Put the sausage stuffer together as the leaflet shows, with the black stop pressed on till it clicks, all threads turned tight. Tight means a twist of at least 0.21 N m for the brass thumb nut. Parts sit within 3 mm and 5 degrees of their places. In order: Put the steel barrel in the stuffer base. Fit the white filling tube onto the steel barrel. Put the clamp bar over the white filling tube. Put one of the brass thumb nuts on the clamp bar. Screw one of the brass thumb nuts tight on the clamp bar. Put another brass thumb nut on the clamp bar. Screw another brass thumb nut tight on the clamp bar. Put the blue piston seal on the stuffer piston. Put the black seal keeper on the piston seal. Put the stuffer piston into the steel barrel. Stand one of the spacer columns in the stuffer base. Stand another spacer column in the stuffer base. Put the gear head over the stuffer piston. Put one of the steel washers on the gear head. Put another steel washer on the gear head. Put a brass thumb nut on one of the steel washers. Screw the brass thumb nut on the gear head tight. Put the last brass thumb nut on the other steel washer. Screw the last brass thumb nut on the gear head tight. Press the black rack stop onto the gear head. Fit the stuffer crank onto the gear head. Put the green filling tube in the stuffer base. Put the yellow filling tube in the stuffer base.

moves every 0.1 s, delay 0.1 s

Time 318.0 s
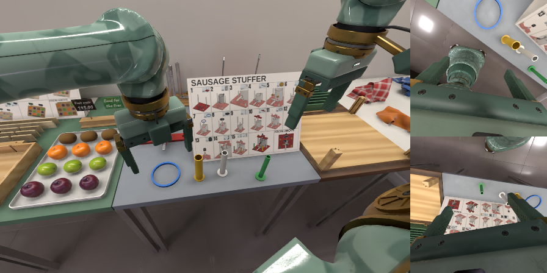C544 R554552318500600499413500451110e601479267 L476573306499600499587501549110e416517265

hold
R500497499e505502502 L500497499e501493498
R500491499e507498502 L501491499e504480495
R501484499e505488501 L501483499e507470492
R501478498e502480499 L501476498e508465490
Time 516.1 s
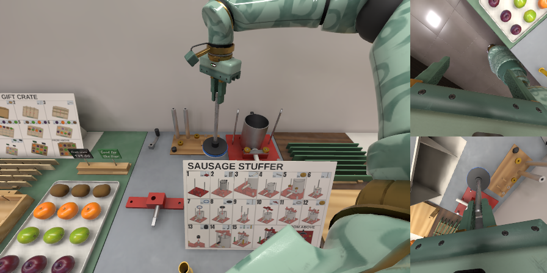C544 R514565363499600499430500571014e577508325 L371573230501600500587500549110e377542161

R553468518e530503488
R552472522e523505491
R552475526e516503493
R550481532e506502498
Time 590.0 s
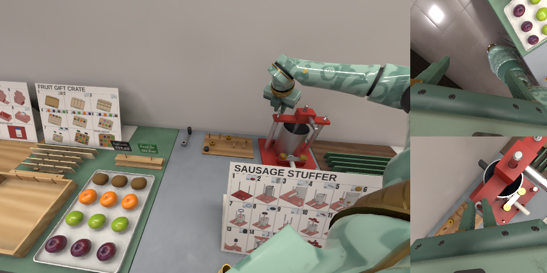C544 R574596387531588535573501432015e605538315 L371573230500600500587500549110e377542161

hold
hold
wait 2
R500501500
R500503500
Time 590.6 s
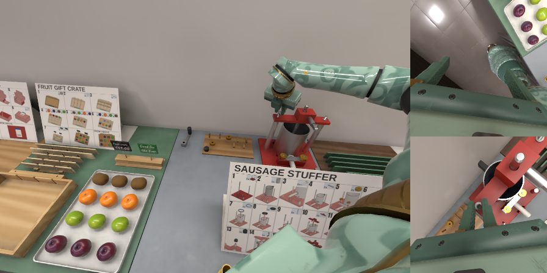C544 R574596387531588535573501432015e605538315 L371573230500600500587500549110e377542161

R499504500
R500505500
R500505500e499497502
R500504500
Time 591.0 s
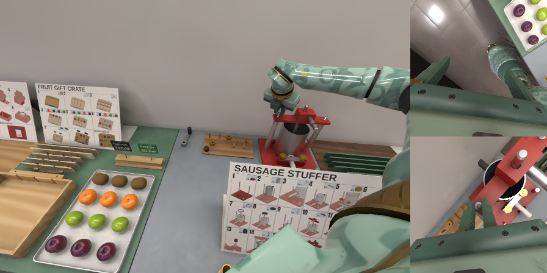C544 R574599387531588535573501432015e605538315 L371573230500600500587500549110e377543161

R500503500
R500505499
R500505500
R500504500
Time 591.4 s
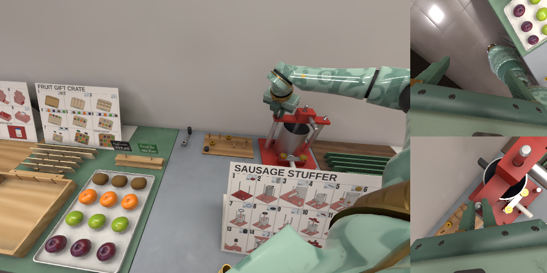C544 R574600387531588535573501432015e604538316 L371573230500600500587500549110e377542161

hold
R500500500
hold
hold
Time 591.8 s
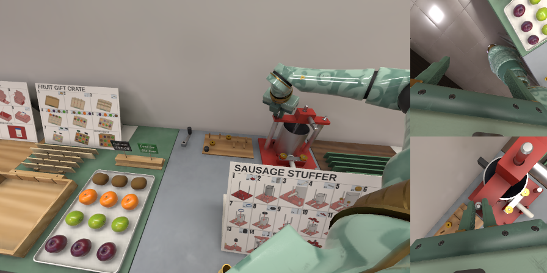C544 R574601387531588535573501432015e604538316 L371573230500600500587500549110e377542161

hold
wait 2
R501500500500500500510
R501500500499500500509
hold
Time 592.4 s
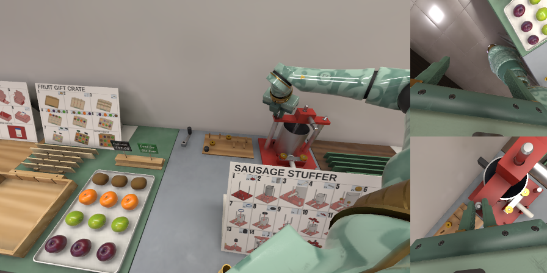C544 R574601387531588535573501432025e604538316 L371573230500600500587500549110e377542161

R500500500500500500500
R500498499
R501492499
R498484501
